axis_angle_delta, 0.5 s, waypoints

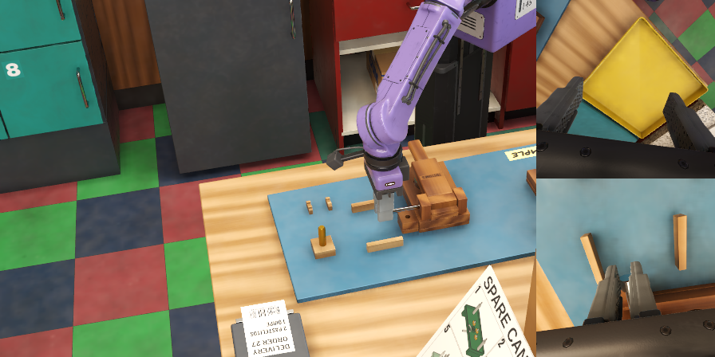R 284 -679 949, 0 0 -100, -86 51 0, 14. L 478 -79 1150, 0 0 -100, 0 100 0, 94. Base. Camera 1167 -1580 2114, -62 45 -65, 65 76 -9

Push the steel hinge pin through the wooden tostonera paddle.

right position: 0.8 1.3 0.0; rotation: 0.88 -0.45 0.13 0.1; gripper: 0.0
left position: 0.0 0.0 0.0
base: 0.0 0.0 0.0
